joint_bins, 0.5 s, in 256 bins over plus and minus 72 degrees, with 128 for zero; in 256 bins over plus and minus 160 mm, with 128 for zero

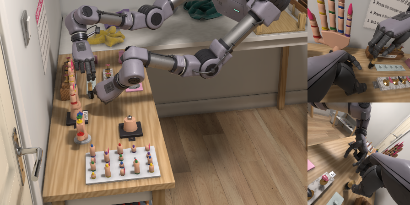R joints 63 -8 47 33 -96 -65, 678 -77 102, 0 3 -100, 18 98 3, 33, tips 14 23 124, 23 71 125, 5 71 125, -11 40 66, -27 38 59. L joints 42 -11 70 32 -83 16, 648 18 58, -27 -68 -69, -96 22 17, 25, tips 15 -19 125, 23 -74 126, 5 -43 74, -11 -40 66, -27 -38 59. Torso joints 398. Base. Camera 1238 1685 949, -38 -80 -47, -89 45 -5

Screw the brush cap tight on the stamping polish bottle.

128 128 129 128 128 128 89 128 128 128 128 128 128 128 128 128 128 128 128 128 128 128 146 121 90 125 150 125 66 128 128 128 128 128 128 128 128 128 128 128 128 128 128 128 128 128 128 128
